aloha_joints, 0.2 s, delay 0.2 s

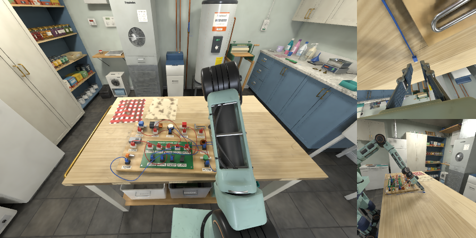R joints -13 47 -24 104 -30 -11 49, 697 -95 50, 65 -17 -74, 26 97 1, 28. Torso joints 411. Base. Camera 3 140 673, 73 5 -68, 6 -100 0
[-0.224, 0.822, -0.414, 1.819, -0.515, -0.200, 0.854, 0.20, 0.411, 0.000, 0.000, 0.000]

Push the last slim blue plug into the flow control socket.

[-0.250, 0.895, -0.449, 1.797, -0.467, -0.246, 0.848, 0.20, 0.411, 0.000, 0.000, 0.000]
